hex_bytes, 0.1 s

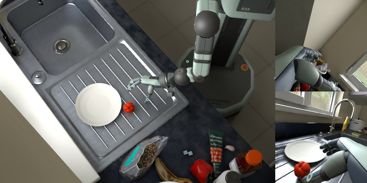R -11 1399 582, -54 69 -47, -81 -27 52, 74, tips 12 -4 105, 18 83 106, 3 82 106, -10 83 102. L 476 1158 495, -99 -10 -3, -4 5 100, 81, tips 13 10 103, 18 -89 104, 3 -89 105, -11 -90 102. Camera 2399, -1 92 39, 100 1 0

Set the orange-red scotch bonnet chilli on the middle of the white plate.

7FF7FE80B7FC7F1802166800800800800800800800800800800800800800800800800800800000800800800800800800800800800800800800
